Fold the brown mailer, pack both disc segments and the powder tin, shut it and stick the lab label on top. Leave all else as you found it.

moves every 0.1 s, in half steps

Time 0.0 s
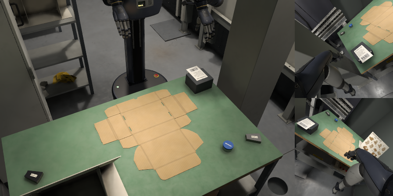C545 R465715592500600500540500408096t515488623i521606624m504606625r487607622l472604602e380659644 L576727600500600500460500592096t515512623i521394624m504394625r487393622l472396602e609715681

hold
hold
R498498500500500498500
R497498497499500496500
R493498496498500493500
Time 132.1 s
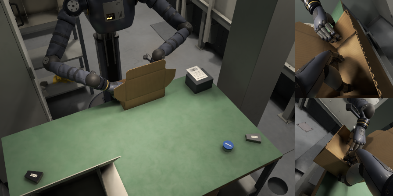C545 R461780524522597497588481544033t515524624i521572625m504571625r488569622l472571609e366744554 L498785538517596477576502565081t513501624i520406625m504406625r487405621l473404607e555737628

R501506494499500504500t501510498r500498500
R500504494498500510500t501511498i500494499m500496499
R499502496497500514500t501511498i500494499r500498500
R497502495494498515500t501512498i500493499m501496500r500498500l500499500
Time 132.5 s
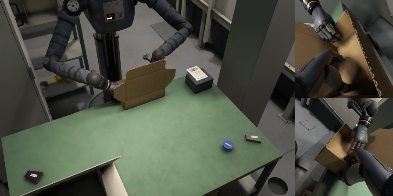C545 R461780524516599495589488545026t515528623i521569625m504569624r488567622l472569609e366743553 L498785538517596477576502565081t513502624i520406625m504406625r487405621l473404607e555737628

R497502495494498515500t501512497i500492498m501495499r500497500l500498500
R497502495494498515500t501512497i500492498m500494499r500497500l500497500
R497502495497498514500t501512497i500490498m500493499r500497500l501497500
R497500495t502513496i500489498r500497499
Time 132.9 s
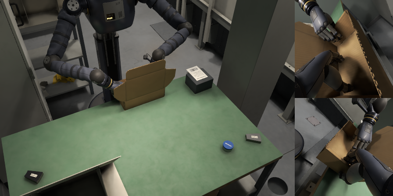C545 R460780524506599491589499547020t515532623i521567624m504567625r488565622l472566609e368741550 L498785538517596477576502565081t513501624i520406625m504406625r487405621l473404607e555737628

R497498495500500502500t502515495i500488497m500493498r500496499l500498500
R497498495t502517495i500488497m500492498l500497500
R495498495503500497500t502518494i499487496
R493496494507500487500t502519493i499486496m501491497
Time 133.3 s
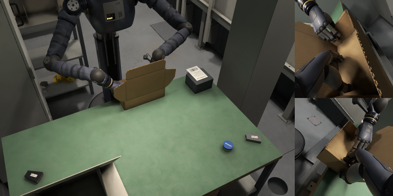C545 R460780524506599490588499547019t515532623i521566625m504566625r487564622l472564609e368741550 L498785538517596477576502565081t513501624i520406625m504406625r487405621l473404607e555737628

R491498494512500478500t502521492i499485495m501490496r500496499l500499500
R491498494513502474500i500484495m501489496
R491496494514502477500t503522492
R491496494514500477500
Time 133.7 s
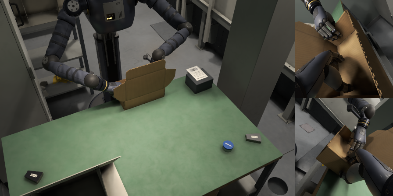C545 R459780524523597500587480546017t514533623i521565625m504565626r487564622l472563610e365744554 L498785538516596477576502565081t513501624i520406625m504406625r487405621l473404607e555737628

R491498494513500474500t504524490i500483494m500488495r501494498l500497499
R491498494513500474500t504525490
R493498494508502484500t505526489i499483494m500488495l501496499
R499498496499502504500t505527489i499484495
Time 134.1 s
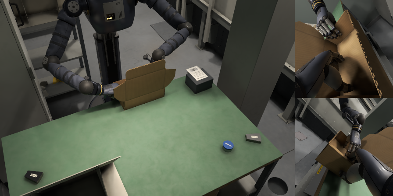C545 R458780524537593507582464544012t514535623i521562624m504562625r487562621l472563609e363747558 L498785538516596477576502565081t513501624i521406625m504406625r487405621l473404607e555737628

R502498499491500518500t505528488i499485495m501490496
R505498497488502524500t506529487i500485495r500496499l501496499
R505500497487502526500t506530486i499484494m501489496
R507500498487500526500t506532484i499483493m500489495
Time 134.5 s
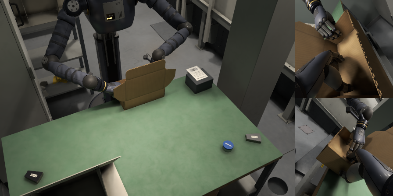C545 R458780524524597500586479546009t514536623i521560624m504560624r487560621l473561609e365743554 L498785538516596477576502565081t513501624i521406625m504406625r487405621l473404607e555737628

R507502498487500526500 L508530500
R509504498487502526500t506535482i500482493m500489495r501497499
R507504496487502526500t506536481
R507506496487500526500t507538480i500482493
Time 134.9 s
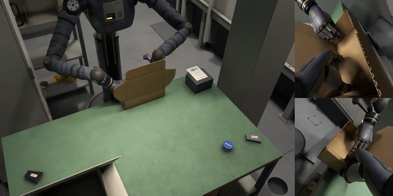C545 R459780524502599489589503546008t515535624i521558624m503557623r488558620l473559608e369740550 L498785538517596477576502565081t513501624i520406625m504406625r487405621l473404607e555737628

R507506496488500522500t506535483i499486495m501492497
Rt505532484i498486495m501493498
Rt505536480i498484493m501491497r500499500
Rt506539477i499481492m501490496r500498500
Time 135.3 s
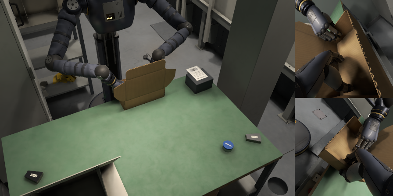C545 R459780524493598484588514546004t516538623i521556624m504556623r488557620l473559608e372739548 L498785538517596477576502565081t513501624i520406625m504406625r487405621l473404607e555737628

Rt506541476i499480491m501488495
Rt505536481i498483493m501490496
R507502498t503529486i497488495m500493497
R507500498502500499500t501516494i499493498m500496499
R507498498503500497500t500502500i501499500m500499500r500501500
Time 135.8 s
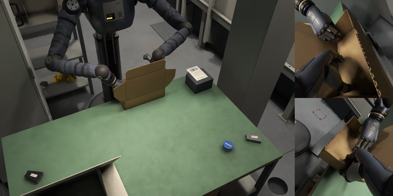C545 R459780524493598484588514546004t516537624i521556624m504555624r488556620l473559608e372739548 L498785538517596477576502565081t513501624i520406625m504406625r487405621l473404607e555737628

R507498498t500499500i502501500m500501500l500501500
R504498499503500497500t500499499i501503499m500503499r500503500l500503500
R504498499t500499499i501504500m500504500r500504500l500505500
Rt500497499i500505500m500505500r500505500l500505500
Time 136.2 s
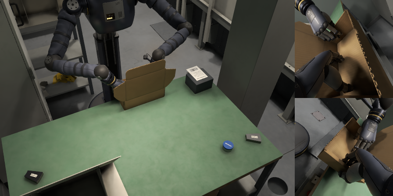C545 R459779524495599485588511546012t516532624i523558624m504558623r488558620l473562608e371739548 L498785538517596477576502565081t513501624i520406625m504406625r487405621l473404607e555737628

Rt500497500i499504501m500505501r500505501l500504501
R503502495i498503501m500504501r499504501
Ri499502501l500502500
Rm500502501r500502501
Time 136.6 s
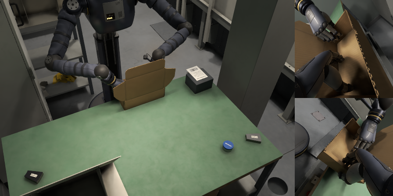C545 R460779524495599485588511546019t515529624i521563625m504563625r487563621l473566609e371739548 L498785538517596477576502565080t513501624i520405625m504406625r487405621l473404607e555737628

Ri500501500
hold
Re504512507
Re513532520
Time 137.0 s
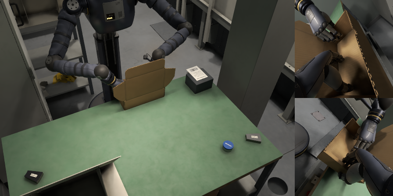C545 R460779524496599485588511546020t515529624i521564625m504564625r488565622l473567609e372740549 L498785538517596477576502565080t513501624i520405625m504406625r487405621l473404607e555737628

R503504497500500500500e522544528
Re527546530
Re531544531
Re535542532 L507530498
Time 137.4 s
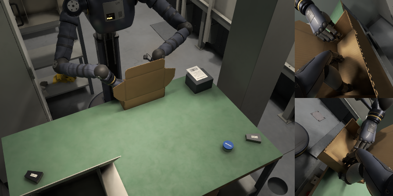C545 R460779525496599485588510546020t515529624i521564625m504564625r488565622l473567609e378750555 L498785538517596477576502565080t513501624i520405625m504406625r487405621l473404607e555737628

Re531532524
hold
hold
hold
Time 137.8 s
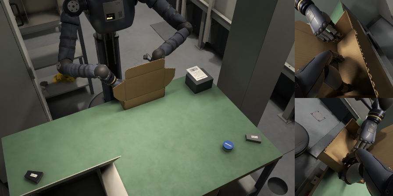C545 R460779525496599485588511546021t515529624i521564625m504564625r488565622l473567609e381754558 L498785538517596477576503565081t513501624i520406625m504406625r487405621l473404607e555737628

R493498502503500495500
R486492513507502489500
R483490516507502489500
R486490515507500489500
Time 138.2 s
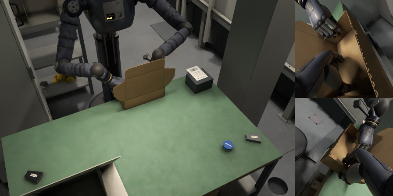C545 R457776528503599489589503545021t515529624i521564625m504564625r488565622l473567609e377755561 L498785538517596477576503565081t513502624i520406625m504406625r487405621l473404607e555737628

R492496506
hold
hold
Rt500504500i500497500m500496500r499496500l499497501
Rt500505500i500496500m500495500r499495500l499496501
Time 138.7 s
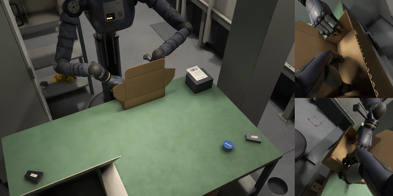C545 R456776529505599490589501546017t516531624i521563625m504562625r487563622l472565609e375756562 L498785538517596477576503565081t513502624i520406625m504406625r487405621l473404607e555737628

Ri500496500m500495500r500495500l500496500
Rt499504500i500496500m500495500r500494500l500494500
Rt499504500i500496500m500495500r500494500l500494500
Ri500496500m500495500r500494500l500495500
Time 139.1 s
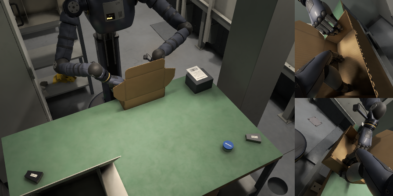C545 R456776529505599490589501546008t515534625i521558625m504557626r487556622l472559610e375756562 L498785538517596477576503565081t513502624i520406625m504406625r487405621l473404607e555737628

Rt500499500i500495500m500499500r500494500l500494500
Rt500501499i499498500m500499499r500498499l500495500
Rt502519493i499492496m501495497r501496498
Rt504536483i498484492m501490495r501494497
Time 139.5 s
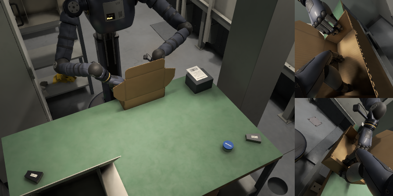C545 R456776530505599490589501546007t515534624i521556625m504556625r487554622l472554610e375756562 L498785538517596477576503565081t513502624i520406625m504406625r487405621l473404607e555737628

Rt506545474i499478489m501487494r501493497l501497499 L508526500
L507510506
L503488511l499500500
Rt506542475r502492497 L495462521503504497500t502501500e516478502
